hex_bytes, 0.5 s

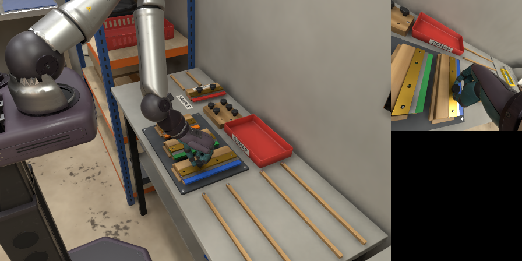R 12 651 699, 0 100 1, 100 0 5, 8, tips 8 31 123, 17 62 125, 7 45 63, -10 43 56, -22 42 51. Base. Camera 1552, 0 61 79, 100 0 0

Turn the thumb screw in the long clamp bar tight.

8018057F57F77E38C4FFF8147FF7FB800800800800800800800800800800800800800800800
